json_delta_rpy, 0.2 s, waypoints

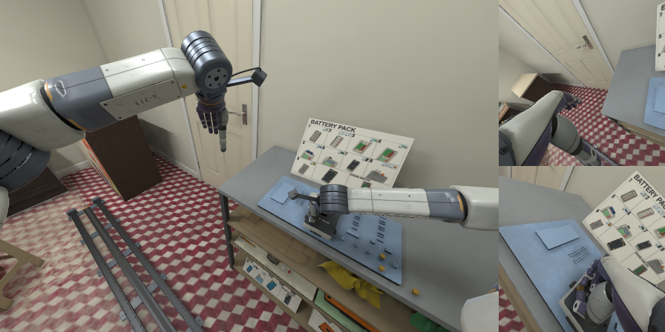R 475 -337 39, -1 1 -100, 88 -47 -2, 2, tips 18 34 106, 18 58 108, 7 44 64, -10 41 58, -21 41 52. L 588 -40 342, 0 0 -100, -100 0 0, 96, tips 15 12 123, 21 -106 124, 4 -106 125, -13 -107 122, -28 -104 102. Base. Camera 134 -20 560, 79 -18 -58, -23 -97 0

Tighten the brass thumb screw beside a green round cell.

{"right": {"position": {"x": 0.3, "y": -0.4, "z": -1.1}, "rotation": {"roll": -0.7, "pitch": 0.0, "yaw": -29.6}, "grip": 0.00, "thumb": {"thumb_x": 0.9, "thumb_y": 5.6, "thumb_z": -2.4}, "index": {"index_x": 1.0, "index_y": -5.8, "index_z": -2.5}, "middle": {"middle_x": 0.0, "middle_y": 1.0, "middle_z": -0.8}, "ring": {"ring_x": 0.1, "ring_y": 0.9, "ring_z": -1.9}, "little": {"little_x": 0.2, "little_y": 0.5, "little_z": -0.6}}, "left": {"position": {"x": 1.0, "y": 0.0, "z": -0.5}, "rotation": {"roll": 0.0, "pitch": 0.1, "yaw": 0.0}}}
